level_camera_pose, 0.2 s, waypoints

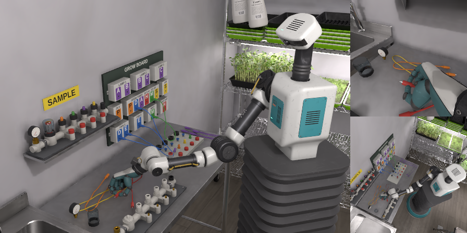R -241 937 1291, -22 86 -45, -90 0 43, 1, tips 18 34 106, 18 57 108, 7 44 64, -10 41 57, -21 40 52. Base. Camera 975, 0 40 92, 100 0 0
R440734573478586455410500543001t500500500i500500500m500500500r500500500l500500500 B500500500

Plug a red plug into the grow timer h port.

R440729573478587455410500543000t500505498i501495497m500501499r499500500
